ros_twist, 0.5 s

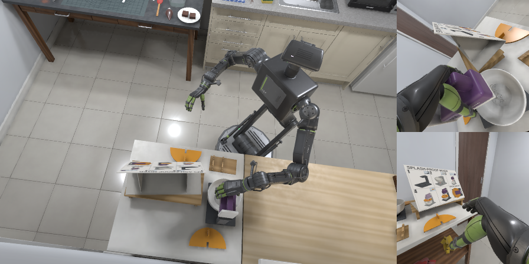R 441 -226 970, 42 60 -67, 89 -14 44, 92, tips 15 -7 124, 21 100 126, 4 100 125, -12 101 122, -28 100 104. L 607 305 1029, 16 14 -98, -76 64 -3, 93, tips 15 8 124, 21 -101 125, 4 -100 125, -12 -100 122, -28 -101 104. Base. Camera 986 424 2295, -31 -34 -89, -83 55 8

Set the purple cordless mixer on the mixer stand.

right_twist: {linear: {x: 0.001, y: 0.001, z: 0.000}, angular: {x: 0.00, y: 0.00, z: 0.00}}
right_gripper: {position: 0.092}
right_thumb: {thumb_x: 0.000, thumb_y: 0.000, thumb_z: 0.000}
right_index: {index_x: 0.000, index_y: 0.000, index_z: 0.000}
right_middle: {middle_x: 0.000, middle_y: 0.000, middle_z: 0.000}
right_ring: {ring_x: 0.000, ring_y: 0.000, ring_z: 0.000}
right_little: {little_x: 0.000, little_y: 0.000, little_z: 0.000}
left_twist: {linear: {x: 0.000, y: 0.001, z: 0.046}, angular: {x: 0.00, y: 0.00, z: 0.00}}
left_gripper: {position: 0.093}
left_thumb: {thumb_x: 0.000, thumb_y: 0.000, thumb_z: 0.000}
left_index: {index_x: 0.000, index_y: 0.000, index_z: 0.000}
left_middle: {middle_x: 0.000, middle_y: 0.000, middle_z: 0.000}
left_ring: {ring_x: 0.000, ring_y: 0.000, ring_z: 0.000}
left_little: {little_x: 0.000, little_y: 0.000, little_z: 0.000}
cmd_vel: {linear: {x: 0.000, y: 0.000}, angular: {z: 0.000}}
